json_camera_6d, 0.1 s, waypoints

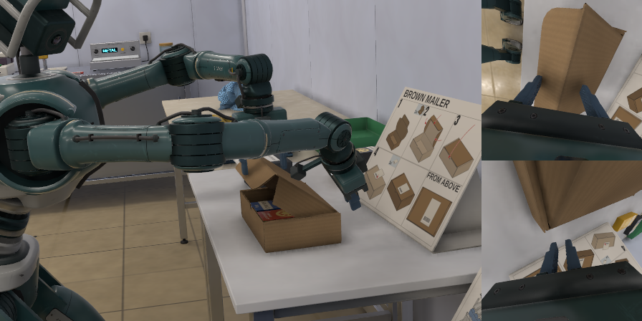R 230 81 1408, 30 64 70, -35 -61 71, 16. L 51 12 1474, 11 96 24, 98 -14 15, 75. Base. Camera 1302, -7 -97 -23
{"right": {"position": [0.230, 0.081, 1.408], "rotation": [-0.886, 0.462, -0.040, -0.351, -0.611, 0.710], "gripper": 0.016}, "left": {"position": [0.051, 0.012, 1.474], "rotation": [-0.182, -0.219, 0.959, 0.978, -0.145, 0.153], "gripper": 0.075}, "base": [0.000, 0.000, 0.000]}

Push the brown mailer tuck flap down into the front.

{"right": {"position": [0.231, 0.088, 1.445], "rotation": [-0.904, 0.418, -0.082, -0.359, -0.642, 0.677], "gripper": 0.016}, "left": {"position": [0.050, 0.015, 1.474], "rotation": [-0.181, -0.223, 0.958, 0.979, -0.132, 0.154], "gripper": 0.075}, "base": [0.000, 0.000, 0.000]}
